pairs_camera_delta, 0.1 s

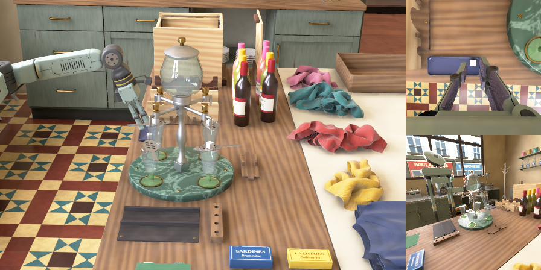R -197 -48 1993, 38 84 39, 1 42 -91, 26. Base. Camera 858, 2 -91 -42

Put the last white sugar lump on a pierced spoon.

position x=+8 y=+14 z=+6 rotation rx=-0.2 ry=-0.2 rz=+0.4 | base forward=+0 left=+0 turn_left=+0.0
